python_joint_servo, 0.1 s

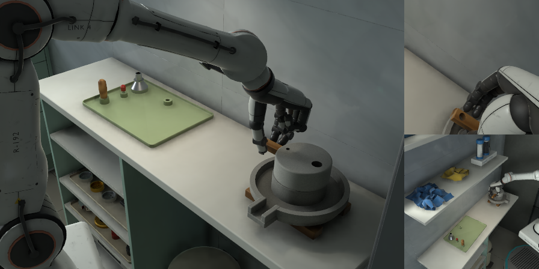R joints -7 2 114 3 33 -27, 616 114 130, 0 -1 -100, 95 30 0, 32, tips 21 40 176, 33 93 178, 9 93 178, -14 58 91, -31 56 80. Torso joints 452. Camera 92 -652 728, 35 77 -53, 91 -42 0
arm.servo_j([-0.128, 0.034, 1.985, 0.057, 0.572, -0.475])
arm.gripper.move(0.032)
arm.move_thumb(0.021, 0.040, 0.176)
arm.move_index(0.033, 0.093, 0.178)
arm.move_middle(0.009, 0.093, 0.178)
arm.move_ring(-0.014, 0.058, 0.091)
arm.move_little(-0.031, 0.056, 0.080)
torso.move(0.452)

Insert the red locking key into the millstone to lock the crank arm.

arm.servo_j([-0.129, 0.026, 1.975, 0.045, 0.591, -0.472])
arm.gripper.move(0.033)
arm.move_thumb(0.021, 0.039, 0.176)
arm.move_middle(0.009, 0.094, 0.178)
arm.move_ring(-0.014, 0.058, 0.094)
arm.move_little(-0.030, 0.056, 0.082)
